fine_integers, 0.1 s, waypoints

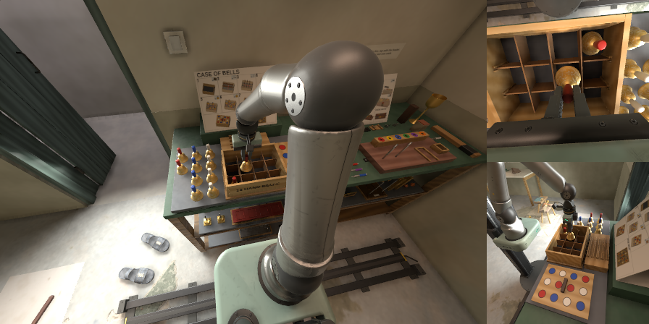R 460 38 166, 0 0 -100, 0 100 0, 16. Camera 7 136 703, 62 -12 -77, -18 -98 0
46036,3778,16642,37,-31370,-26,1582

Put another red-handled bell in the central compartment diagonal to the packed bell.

46009,3778,12406,65,-31415,38,0
